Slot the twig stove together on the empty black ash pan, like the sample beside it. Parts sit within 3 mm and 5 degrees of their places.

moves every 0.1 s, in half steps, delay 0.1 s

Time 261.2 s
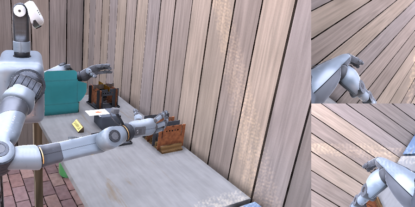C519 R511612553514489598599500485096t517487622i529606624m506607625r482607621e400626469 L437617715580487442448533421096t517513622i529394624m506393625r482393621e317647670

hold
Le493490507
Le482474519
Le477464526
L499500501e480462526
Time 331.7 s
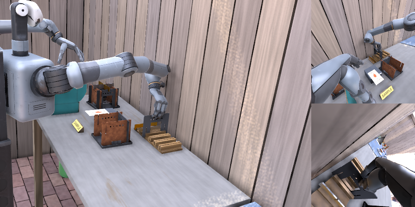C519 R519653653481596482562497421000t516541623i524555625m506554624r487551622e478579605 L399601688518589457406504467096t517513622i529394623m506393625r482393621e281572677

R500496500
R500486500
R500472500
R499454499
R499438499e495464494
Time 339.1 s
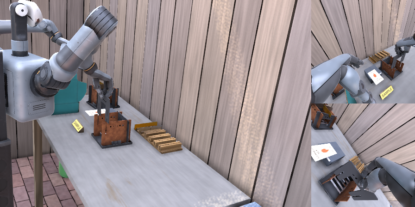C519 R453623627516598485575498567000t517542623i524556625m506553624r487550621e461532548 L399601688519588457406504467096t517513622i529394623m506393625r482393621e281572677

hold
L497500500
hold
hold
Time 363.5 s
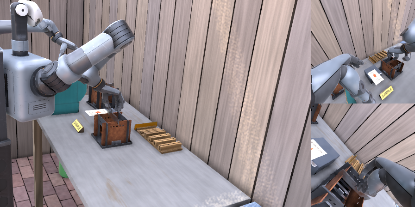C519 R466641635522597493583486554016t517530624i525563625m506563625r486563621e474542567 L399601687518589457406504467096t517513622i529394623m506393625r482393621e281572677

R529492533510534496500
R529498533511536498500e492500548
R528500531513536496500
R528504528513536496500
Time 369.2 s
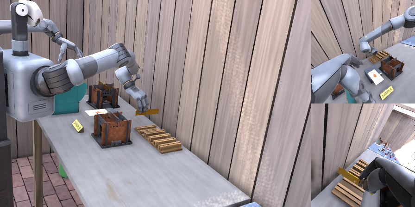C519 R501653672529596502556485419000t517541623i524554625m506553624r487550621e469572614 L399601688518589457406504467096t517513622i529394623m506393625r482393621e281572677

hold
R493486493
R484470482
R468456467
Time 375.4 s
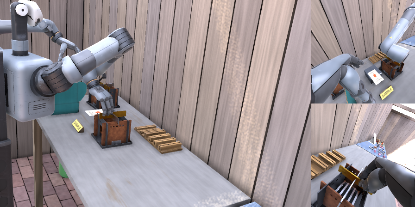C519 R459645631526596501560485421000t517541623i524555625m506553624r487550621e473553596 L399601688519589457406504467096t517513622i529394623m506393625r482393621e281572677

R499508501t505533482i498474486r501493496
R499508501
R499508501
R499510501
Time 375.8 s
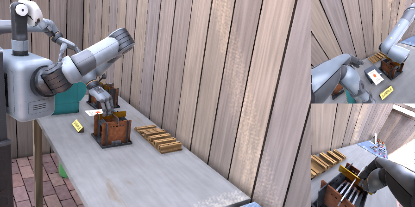C519 R459646631526596502560485422000t517541623i524555625m506553624r487550620e473553596 L399601687518589457406504467096t517513622i529394623m506393625r482393621e281572677

R499512501
R499514501
R500514500
R500512500
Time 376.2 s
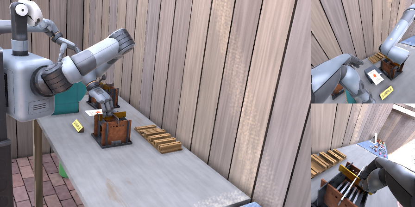C519 R459647631527596502560485421000t517541623i524555625m506553624r487550620e473554597 L399601687518589457406504467096t517513622i529394623m506393625r482393621e281572677

hold
hold
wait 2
R499504501500498500500
R499500501t503526488i498480490m500496498r500496498
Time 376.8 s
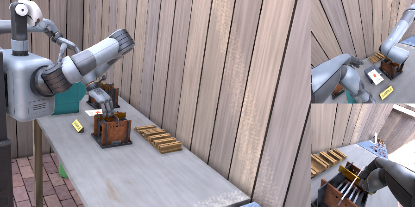C519 R459647631526596502560485422000t517541623i524555625m506553624r487550620e473554597 L399601687519589457406504467096t517513622i529394623m506393625r482393621e281572677

Rt501509497i499493498m500499500r500499499
Rt500499500i500501500m500501500r500501500
Rt500499500i500501500m500501500r500501500
Rt500498499i500501499m500502499r500501500
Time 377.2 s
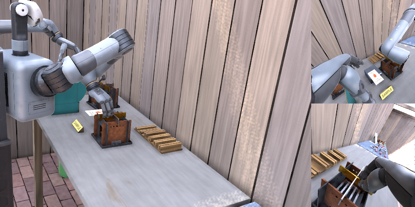C519 R459647631527596502561485422000t517540623i524556626m506554624r487551620e473554597 L399601688518589457406504467096t517513622i529394623m506393625r482393621e281572677

Rt500498500i500501500m500502500r500502500
Rt500494500i500505499m500506500r499508500
Rt500493500i501507499m500506500r499509500
Rt500494500i500505499m500505500r499509500
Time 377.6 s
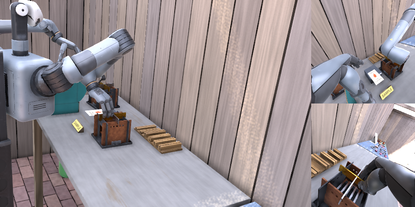C519 R459648631526596502561485422005t517537623i525559625m506557624r487554620e473554597 L399601688518589457406504467096t517513622i529394623m506393625r482393621e281572677

Rt500497501i500502500m500503501
hold
Ri500499500
hold
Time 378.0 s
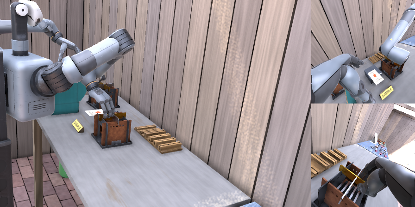C519 R459648631526596502561485422016t517531624i525564624m506563625r486563620e473554597 L399601688518589457406504467096t517513622i529394623m506393625r482393621e281572677

hold
R499486499
R497472497t500497500i500502500m500503500r500502501
R491454490503498494500t500492500i501508500m500508500r499508501
R484442477508498490500t500487500i501513501m500513500r499511500
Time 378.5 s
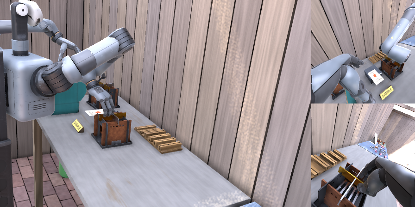C519 R459645631526596502561485422017t517530624i525564624m506563625r486564621e473553596 L399601688518589457406504467096t517513622i529394623m506393625r482393621e281572677

R475442461512498484500t500484500i502516501m500516500r499514500
R467448449518496478500t500483500i501516500m500516500r499516500e467446476
R465454443520496474500r499512500e451436482
R465460443518496475500e454450488
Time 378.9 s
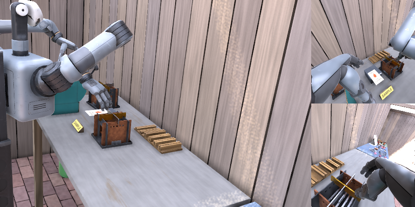C519 R454632623537592512561486422052t517513624i527581625m506581625r484580621e469543589 L399601688518589457406504467096t517513622i529394623m506393625r482393621e281572677

R469466447517496477500e456458494
R474474453515498481500e445454499
R480482466512498486500e453464502
R486488478508498490500e473482503
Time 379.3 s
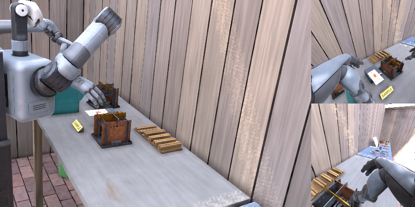C519 R448624612552581526561485422063t517507624i527587625m506586625r484586621e458532587 L399601688518589457406504467096t517513622i529394623m506393625r482393621e281572677

R492494488e489494502
hold
hold
hold
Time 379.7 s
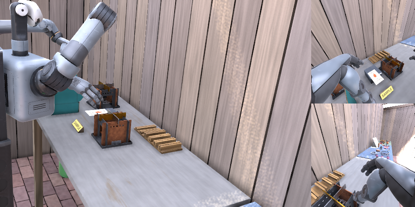C519 R446622609555578529561485422064t517506624i527587625m506586625r484586621e455530588 L399601688519589457406504467096t517513622i529394623m506393625r482393621e281572677

hold
hold
hold
hold
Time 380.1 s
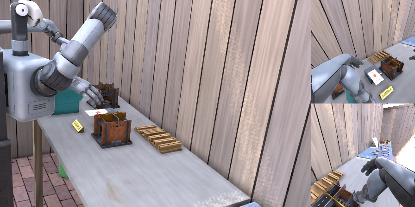C519 R446623609555578529561485422064t517506624i527587625m506586625r484586621e455530588 L399601688518589457406504467096t517513622i529394623m506393625r482393621e281572677

hold
hold
hold
hold
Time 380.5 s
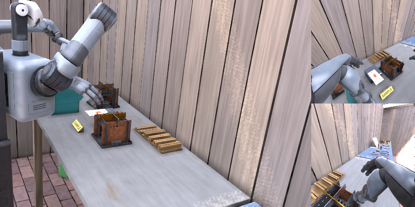C519 R446623609555578529561485422064t517506624i527587625m506586625r484586621e455530588 L399601688518589457406504467096t517513622i529394623m506393625r482393621e281572677

hold
hold
hold
hold
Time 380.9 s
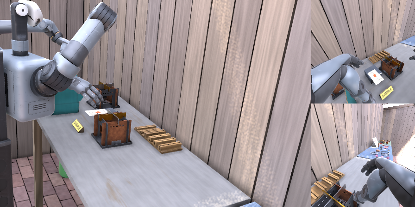C519 R446623609555578529561485422064t517506624i527587625m506586625r484586621e455530588 L399601688518589457406504467096t517513622i529394623m506393625r482393621e281572677

done
